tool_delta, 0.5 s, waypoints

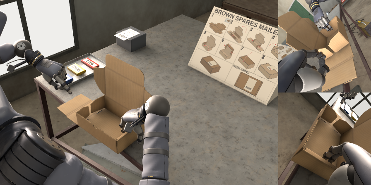R -9 799 788, 5 100 5, -69 0 73, 47, tips 15 16 125, 24 77 125, 6 78 125, -10 40 66, -21 39 60. L -305 782 1030, 36 93 -5, -81 34 48, 0, tips 32 -78 95, 29 -109 122, 6 -40 64, -10 -37 59, -22 -38 54. Base. Camera 1565, 1 61 79, 100 -1 0

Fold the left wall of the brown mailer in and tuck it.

R499530449500500495484t500505499i499496499m500496499r500500501l500500500 L547559525513485482500t500500500i500500500m500500500r500500500l500500500 B500500500
